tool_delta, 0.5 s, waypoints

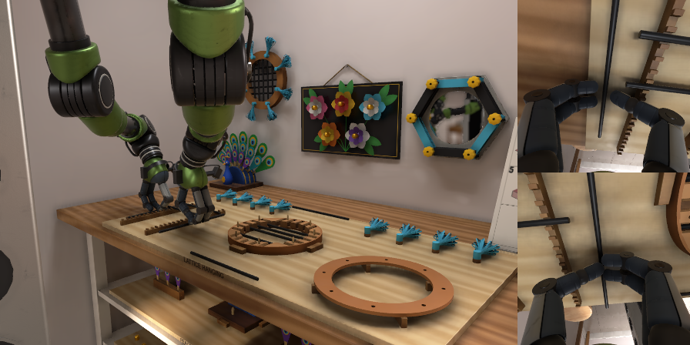R -160 278 946, 2 100 -3, 71 -3 -70, 0, tips 0 -8 129, 12 6 130, -12 6 130. L -293 295 1130, -1 100 2, 73 2 -69, 15, tips 0 17 129, 12 -15 131, -12 -15 131. Base. Camera 1048, 0 17 99, 100 2 0

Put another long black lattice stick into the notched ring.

R503510470500500491501t500514490i500489493m500489493 L499499501500500500485t500491500i500510499m500511499 B500500500
